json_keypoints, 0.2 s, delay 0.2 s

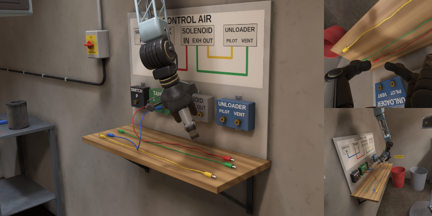R 499 -422 103, 29 -27 -92, 83 54 11, 33, tips 0 -29 158, 30 125 157, 0 27 160, -30 125 157. Camera -527 -886 433, 85 48 -21, 48 -88 -3
{"arm": {"points": [464.5, -390.0, 213.8, 477.6, -436.0, 100.6, 521.4, -407.6, 106.3], "thumb": [0.0, -29.1, 157.9], "index": [30.3, 124.5, 157.2], "middle": [0.0, 26.8, 160.4], "ring": [-30.3, 124.6, 156.8]}}

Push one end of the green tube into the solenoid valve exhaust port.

{"arm": {"points": [447.8, -456.9, 170.3, 449.9, -505.9, 57.7, 498.5, -486.3, 62.3], "thumb": [0.0, -29.0, 157.9], "index": [30.3, 124.1, 157.2], "middle": [0.0, 26.7, 160.5], "ring": [-30.3, 124.7, 156.7]}}
